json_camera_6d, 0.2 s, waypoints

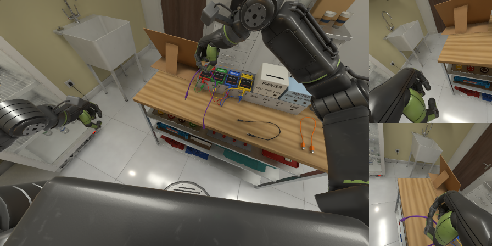R 61 -188 437, -17 60 78, -40 -77 50, 0, tips 18 38 107, 20 51 108, 7 45 64, -10 43 56, -22 42 51. L -331 -9 491, 24 47 85, 31 79 -52, 9, tips 18 -30 106, 18 -64 108, 7 -43 74, -10 -40 66, -22 -39 60. Base. Head 7 57. Camera 601, 0 -55 -84
{"right": {"position": [0.061, -0.188, 0.437], "rotation": [-0.900, 0.226, -0.372, -0.400, -0.767, 0.502], "gripper": 0.000, "thumb": [0.018, 0.038, 0.107], "index": [0.020, 0.051, 0.108], "middle": [0.007, 0.045, 0.064], "ring": [-0.010, 0.043, 0.056], "little": [-0.022, 0.042, 0.051]}, "left": {"position": [-0.331, -0.009, 0.491], "rotation": [0.919, -0.392, -0.044, 0.314, 0.794, -0.522], "gripper": 0.009, "thumb": [0.018, -0.030, 0.106], "index": [0.018, -0.064, 0.108], "middle": [0.007, -0.043, 0.074], "ring": [-0.010, -0.040, 0.066], "little": [-0.022, -0.039, 0.060]}, "base": [0.000, 0.000, 0.000], "head": [0.122, 0.991]}

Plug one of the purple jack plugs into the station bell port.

{"right": {"position": [0.061, -0.192, 0.412], "rotation": [-0.818, 0.352, -0.454, -0.553, -0.696, 0.458], "gripper": 0.000, "thumb": [0.018, 0.043, 0.104], "index": [0.020, 0.047, 0.106], "middle": [0.007, 0.045, 0.063], "ring": [-0.011, 0.043, 0.055], "little": [-0.021, 0.041, 0.052]}, "left": {"position": [-0.331, -0.009, 0.491], "rotation": [0.919, -0.392, -0.044, 0.314, 0.794, -0.521], "gripper": 0.009, "thumb": [0.018, -0.029, 0.106], "index": [0.018, -0.065, 0.108], "middle": [0.007, -0.043, 0.074], "ring": [-0.010, -0.040, 0.067], "little": [-0.021, -0.039, 0.060]}, "base": [0.000, 0.000, 0.000], "head": [0.122, 0.991]}
